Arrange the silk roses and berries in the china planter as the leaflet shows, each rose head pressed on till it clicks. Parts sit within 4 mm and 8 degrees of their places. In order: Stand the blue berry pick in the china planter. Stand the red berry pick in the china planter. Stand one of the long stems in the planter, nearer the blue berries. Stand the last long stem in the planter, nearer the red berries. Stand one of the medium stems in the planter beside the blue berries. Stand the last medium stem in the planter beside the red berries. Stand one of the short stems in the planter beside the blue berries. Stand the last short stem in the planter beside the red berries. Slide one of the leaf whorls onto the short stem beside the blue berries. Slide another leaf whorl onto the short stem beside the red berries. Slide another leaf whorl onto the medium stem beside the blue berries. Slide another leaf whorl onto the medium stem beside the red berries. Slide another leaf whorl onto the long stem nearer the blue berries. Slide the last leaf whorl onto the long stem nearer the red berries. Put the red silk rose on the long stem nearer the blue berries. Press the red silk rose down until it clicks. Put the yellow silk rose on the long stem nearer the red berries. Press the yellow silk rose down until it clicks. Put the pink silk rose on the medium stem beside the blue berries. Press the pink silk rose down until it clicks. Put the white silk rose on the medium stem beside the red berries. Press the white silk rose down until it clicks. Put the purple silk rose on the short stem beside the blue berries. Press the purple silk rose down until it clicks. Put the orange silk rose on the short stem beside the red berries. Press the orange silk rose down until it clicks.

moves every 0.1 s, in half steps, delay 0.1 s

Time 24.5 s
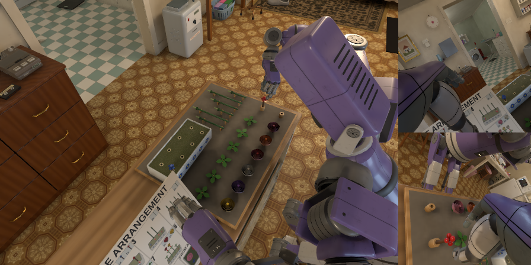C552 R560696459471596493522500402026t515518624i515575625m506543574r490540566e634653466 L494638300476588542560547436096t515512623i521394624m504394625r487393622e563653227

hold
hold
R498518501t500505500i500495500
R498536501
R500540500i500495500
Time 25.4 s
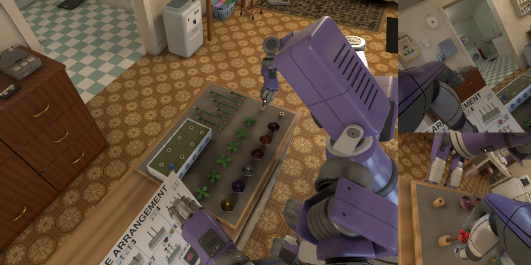C552 R560705459472596494522500402016t515524624i516568626m506543574r490540566e634655466 L494638300476588542560547436096t515512623i521394624m504394625r487393622e563653227

Rt500504500i500495500
R500500500i500495500
Rt500504500i500494500
Rt500504500i500494500
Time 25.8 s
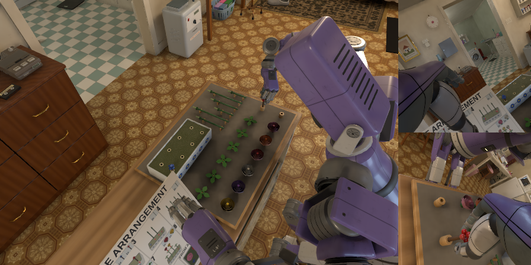C552 R560706459472596494522500402010t515528624i516563626m506543574r490540566e634655466 L494638300476588542560547436096t515512623i521394624m504394625r487393622e563653227

Rt500504500i501494500
Rt500504500i501494500
Rt499500500i501497499
Rt500504499i500495498m500500499r500500499
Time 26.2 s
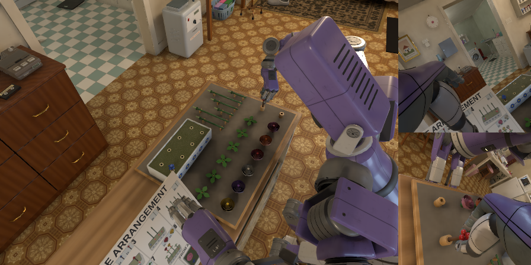C552 R560706459472596494522500402003t515531624i516556626m506543574r490540566e634655466 L494638300476588542560547436096t515512623i521394624m504394625r487393622e563653227

R500498500t500505498i500495497m500500497r500500497
R500482500t501507498i501495498
R499464498i501495499m500500497r500500497
R491448494500504500500t500504499m500500497r500500497
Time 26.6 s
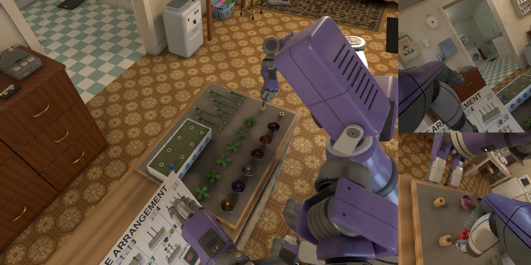C552 R560704459472596494522500402001t515533624i517555625m506543572r490540563e634654466 L494638300476588542560547436096t515512623i521394624m504394625r487393622e563653227

R479442488499510498500m500500497
R465456478497522500500m500500497r500501498
R455472471498532501500 L500500500
R451486469498536501500m500501498r500501499
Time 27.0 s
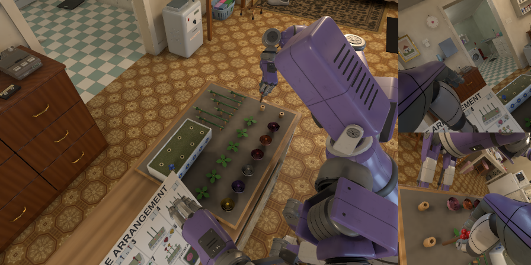C552 R556694456472596495514499401000t515533624i517554625m506543569r490541560e632653466 L494638300476588542560547436096t515512623i521394624m504394625r487393622e563653227

R444490466498536501500
R443490464497538500500e483494504
R443490464498538501500
R442488463498538501500
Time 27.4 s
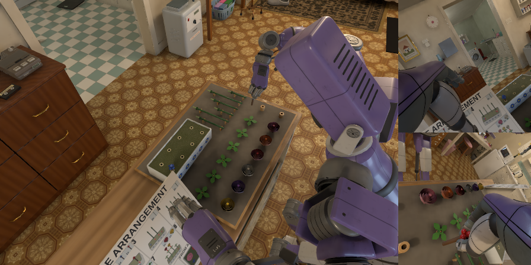C552 R545691450472596502487499401001t515533624i517554625m506544567r490542559e630653467 L494638300476588542560547436096t515512623i521394624m504394625r487393622e563653227

R443490464498538501500
R443490464497538502500
R443490464497538502500
R443490464498536501500
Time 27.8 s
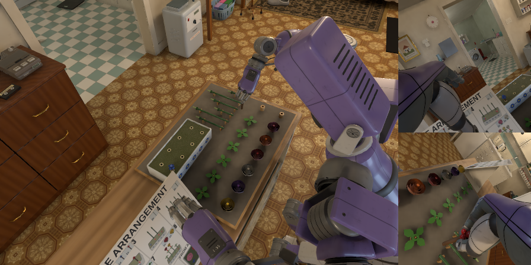C552 R532689442473596509460497409001t515533624i517554625m506544567r490542559e624653468 L494638300476588542560547436096t515512623i521394624m504394625r487393622e563653227

R442490463498536501500
R442490463498538501500
R441490466498538501500e446490499
R443490464498538501500t501504499r500500499e442486497
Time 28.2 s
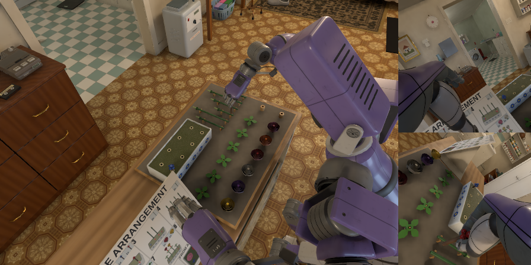C552 R519687434477596515434496425001t515533624i517554625m506544567r490542559e611652468 L494638300476588542560547436096t515512623i521394624m504394625r487393622e563653227

R443490464498538501500
R443490464498538501500
R441490466498538501500
R441490466498538501500
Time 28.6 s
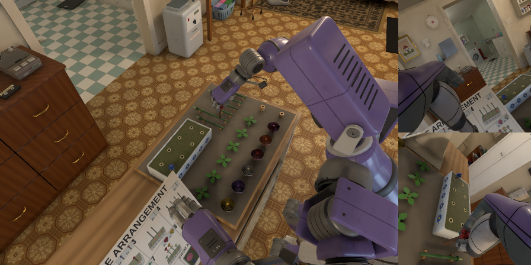C552 R507685427481596520416495446001t515533624i517554625m506544567r490542559e597650466 L494638300476588542560547436096t515512623i521394624m504394625r487393622e563653227

R441492466500538500500
R445496468500538500500
R453504472500536503500
R468522479500522503500
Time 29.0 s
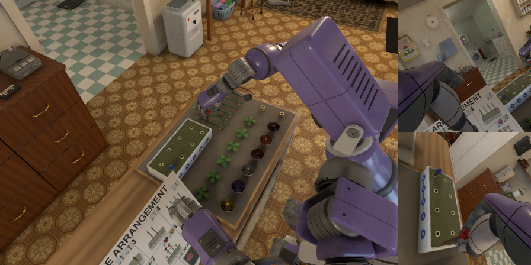C552 R496683421487596523405495468001t515533624i517554625m506544567r490542559e584649462 L494638300476588542560547436096t515512623i521394624m504394625r487393622e563653227

R483536490500508500500e481510491
R492534496
R497520500
R500510500
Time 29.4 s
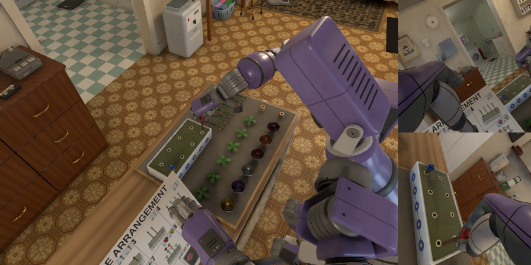C552 R491689418489596524403494478001t515533624i517554625m506544567r490542559e578651459 L494638300476588542560547436096t515512623i521394624m504394625r487393622e563653227

hold
hold
hold
R497506500497500500500
R494512499493500497500
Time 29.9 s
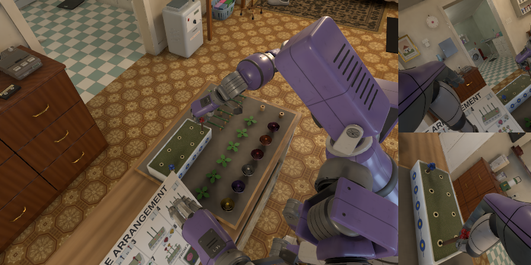C552 R491690418489596524403494478001t515533624i517554625m506544567r490542559e578652459 L494638300476588542560547436096t515512623i521394624m504394625r487393622e563653227

R496512501
R498508501
R500508500
R500510500
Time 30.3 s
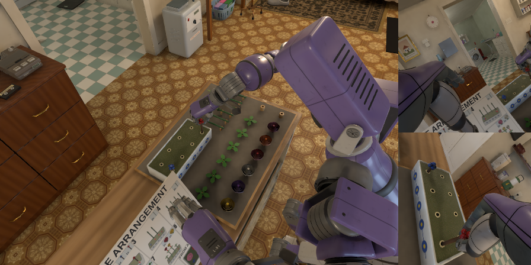C552 R490693418490597521403495478001t515533624i517554625m506544567r490542559e578653459 L494638300476588542560547436096t515512623i521394624m504394625r487393622e563653227

hold
hold
hold
R500510500
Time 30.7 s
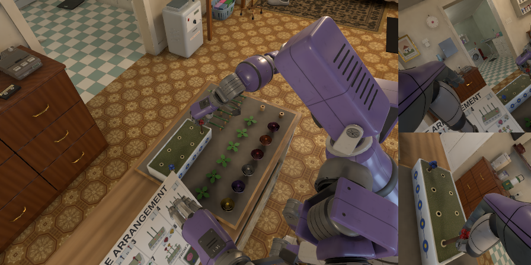C552 R490694418490597521403495478001t515533624i517554625m506544567r490542559e578653459 L494638300476588542560547436096t515512623i521394624m504394625r487393622e563653227

R500522500
R500532500t502505499
R500536500
R502536499
